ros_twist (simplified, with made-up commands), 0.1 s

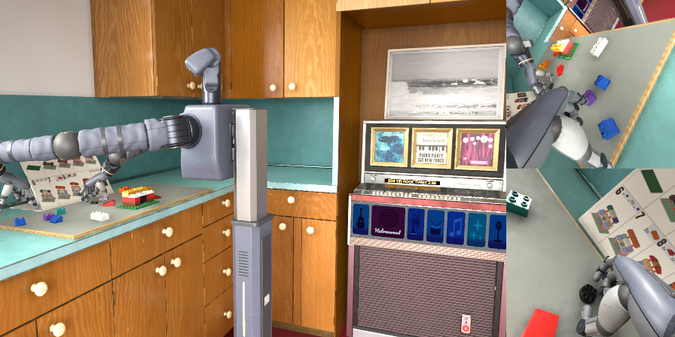R 598 63 15, 0 0 -100, 90 44 0, 27, tips 16 18 106, 17 76 108, 6 43 74, -10 41 66, -22 39 60. L 575 439 71, 11 -5 -99, 46 89 0, 71, tips 15 13 123, 15 -104 124, 6 -44 75, -10 -40 66, -22 -39 59. Base. Camera -809 1490 413, 42 -90 -13, -91 -42 -1

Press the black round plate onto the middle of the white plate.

right_twist: {linear: {x: -0.003, y: -0.002, z: -0.023}, angular: {x: 0.00, y: 0.00, z: 0.00}}
right_gripper: {position: 0.027}
right_thumb: {thumb_x: 0.000, thumb_y: 0.000, thumb_z: 0.000}
right_index: {index_x: 0.000, index_y: 0.000, index_z: 0.000}
right_middle: {middle_x: 0.000, middle_y: 0.000, middle_z: 0.000}
right_ring: {ring_x: 0.000, ring_y: 0.000, ring_z: 0.000}
right_little: {little_x: 0.000, little_y: 0.000, little_z: 0.000}
left_twist: {linear: {x: 0.000, y: 0.000, z: 0.000}, angular: {x: 0.00, y: 0.00, z: 0.00}}
left_gripper: {position: 0.071}
left_thumb: {thumb_x: 0.000, thumb_y: 0.000, thumb_z: 0.000}
left_index: {index_x: 0.000, index_y: 0.000, index_z: 0.000}
left_middle: {middle_x: 0.000, middle_y: 0.000, middle_z: 0.000}
left_ring: {ring_x: 0.000, ring_y: 0.000, ring_z: 0.000}
left_little: {little_x: 0.000, little_y: 0.000, little_z: 0.000}
cmd_vel: {linear: {x: 0.000, y: 0.000}, angular: {z: 0.00}}
